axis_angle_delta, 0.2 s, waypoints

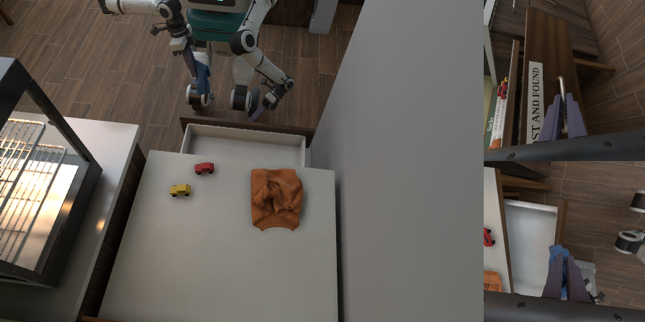R 484 -5 910, 13 25 -96, -99 0 -14, 8. L 496 214 630, 70 -58 -42, -52 -1 -86, 9. Base. Camera 1374 294 1829, -49 -6 -87, -14 99 1

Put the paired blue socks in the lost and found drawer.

right position: -0.1 0.0 0.1; rotation: 0.28 -0.64 -0.72 0.1; gripper: 0.5
left position: -1.5 -0.2 0.0; rotation: -0.73 0.65 -0.22 1.0; gripper: 0.0
base: 0.0 0.0 0.0
